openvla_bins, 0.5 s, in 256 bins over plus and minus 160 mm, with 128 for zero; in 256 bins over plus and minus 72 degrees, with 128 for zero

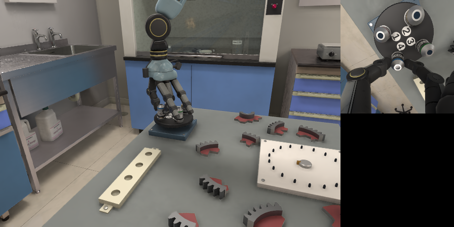R -34 -25 888, 3 92 39, 62 29 -73, 24, tips 0 -24 176, 30 125 157, 0 24 177, -30 125 157. Camera 428, -3 -92 -39

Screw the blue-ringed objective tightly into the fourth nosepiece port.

129 128 127 132 216 165 15 128 128 128 128 128 128 128 128 128 128 128 128
